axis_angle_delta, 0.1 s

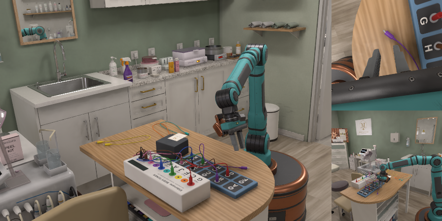R 690 278 92, 5 34 -94, 99 -15 0, 28. Base. Camera 1858 1048 740, -65 -69 -32, -71 70 -6

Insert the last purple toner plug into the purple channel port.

position: 0.4 0.5 -0.5; rotation: 0.69 -0.09 0.71 3.5
base: 0.0 0.0 0.0
